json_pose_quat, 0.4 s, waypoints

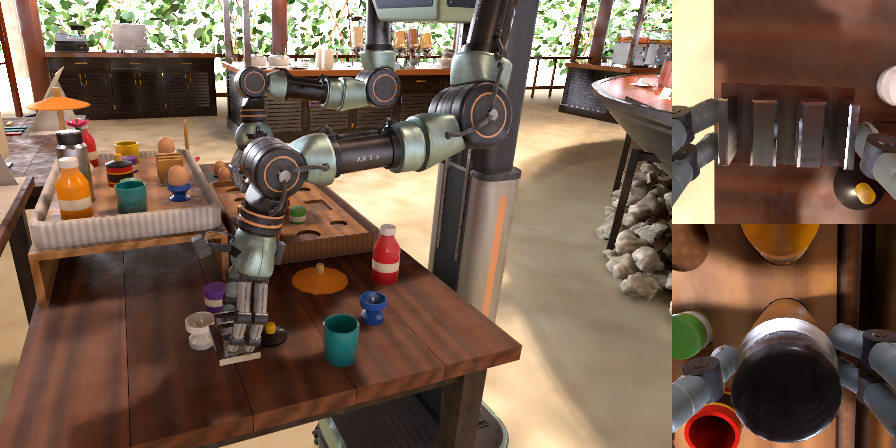R 375 -184 900, 0 15 -99, 100 -1 0, 54, tips 0 -36 145, 12 35 146, -12 35 146. L 530 332 859, 26 1 -97, 1 -100 -1, 77, tips 0 49 146, 12 -44 147, -12 -44 147. Base. Camera 628 944 1259, -35 -86 -37, -93 37 3
{"right": {"position": [0.375, -0.184, 0.900], "rotation": [0.053, -0.708, -0.702, -0.055], "gripper": 0.054, "thumb": [0.000, -0.036, 0.145], "index": [0.012, 0.035, 0.146], "middle": [-0.012, 0.035, 0.146]}, "left": {"position": [0.530, 0.332, 0.859], "rotation": [0.005, -0.991, -0.005, -0.131], "gripper": 0.077, "thumb": [0.000, 0.049, 0.146], "index": [0.012, -0.044, 0.147], "middle": [-0.012, -0.044, 0.147]}, "base": [0.000, 0.000, 0.000]}

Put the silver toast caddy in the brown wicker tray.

{"right": {"position": [0.374, -0.184, 0.946], "gripper": 0.071, "thumb": [0.000, -0.044, 0.145], "index": [0.012, 0.043, 0.146], "middle": [-0.012, 0.043, 0.146]}, "left": {"position": [0.451, 0.341, 0.900], "rotation": [0.000, -0.991, -0.001, -0.131], "gripper": 0.062, "thumb": [0.000, 0.040, 0.146], "index": [0.012, -0.037, 0.147], "middle": [-0.012, -0.037, 0.146]}}
